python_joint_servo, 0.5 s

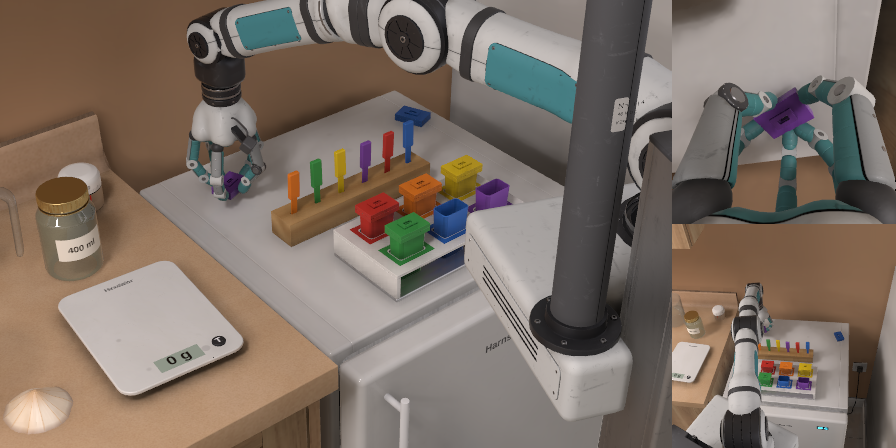R joints -33 78 36 0 66 -14, 682 405 36, 0 0 -100, 69 73 0, 29, tips 0 -25 146, 33 -10 145, 7 21 143, -6 20 144, -30 -9 145. Torso joints 769. Base. Camera -811 638 1001, 79 -22 -57, -27 -96 -1
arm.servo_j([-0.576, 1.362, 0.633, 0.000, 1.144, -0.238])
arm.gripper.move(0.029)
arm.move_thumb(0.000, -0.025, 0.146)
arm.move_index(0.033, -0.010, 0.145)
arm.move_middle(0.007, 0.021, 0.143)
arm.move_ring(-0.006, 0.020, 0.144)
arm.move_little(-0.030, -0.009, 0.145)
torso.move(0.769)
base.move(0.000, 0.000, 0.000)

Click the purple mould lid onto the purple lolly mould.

arm.servo_j([-0.521, 0.940, 1.198, 0.006, 1.003, -0.210])
arm.gripper.move(0.014)
arm.move_thumb(0.000, 0.003, 0.130)
arm.move_index(0.000, 0.000, 0.127)
arm.move_middle(0.006, -0.007, 0.129)
arm.move_ring(-0.004, -0.011, 0.127)
arm.move_little(0.002, 0.000, 0.126)
